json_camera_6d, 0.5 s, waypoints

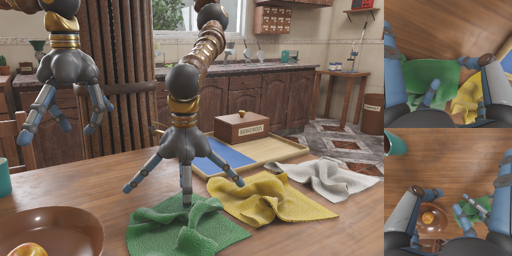R -277 -3 640, 0 95 30, 96 8 -26, 42, tips 0 -30 179, 144 0 160, 0 31 179, -146 0 158. L -18 164 685, 0 95 31, -10 -31 95, 70, tips 0 45 179, 146 0 158, 0 -44 179, -145 0 158. Base. Camera 389, 0 -95 -30
{"right": {"position": [-0.277, -0.003, 0.640], "rotation": [0.272, -0.291, 0.917, 0.962, 0.080, -0.260], "gripper": 0.042, "thumb": [0.000, -0.030, 0.179], "index": [0.144, 0.000, 0.160], "middle": [0.000, 0.031, 0.179], "ring": [-0.146, 0.000, 0.158]}, "left": {"position": [-0.018, 0.164, 0.685], "rotation": [-0.995, 0.031, -0.095, -0.100, -0.305, 0.947], "gripper": 0.070, "thumb": [0.000, 0.045, 0.179], "index": [0.146, 0.000, 0.158], "middle": [0.000, -0.044, 0.179], "ring": [-0.145, 0.000, 0.158]}, "base": [0.000, 0.000, 0.000]}

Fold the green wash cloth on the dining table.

{"right": {"position": [-0.277, -0.003, 0.640], "rotation": [0.272, -0.291, 0.917, 0.962, 0.080, -0.260], "gripper": 0.042, "thumb": [0.000, -0.030, 0.178], "index": [0.147, 0.000, 0.156], "middle": [0.000, 0.031, 0.179], "ring": [-0.146, 0.000, 0.158]}, "left": {"position": [-0.014, 0.162, 0.668], "rotation": [-0.995, 0.031, -0.095, -0.100, -0.305, 0.947], "gripper": 0.071, "thumb": [0.000, 0.045, 0.178], "index": [0.146, 0.000, 0.158], "middle": [0.000, -0.045, 0.179], "ring": [-0.146, 0.000, 0.157]}, "base": [0.000, 0.000, 0.000]}
